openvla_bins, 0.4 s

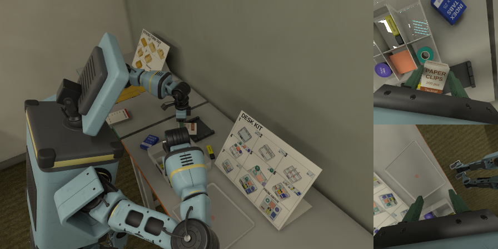R -17 205 965, 6 76 64, -98 17 -12, 63. L -25 6 1369, 0 75 66, 2 -66 75, 58. Base. Camera 1012, -6 -76 -65

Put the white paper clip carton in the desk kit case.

128 128 128 128 128 128 146 119 134 123 131 172 167 113 128 128 128
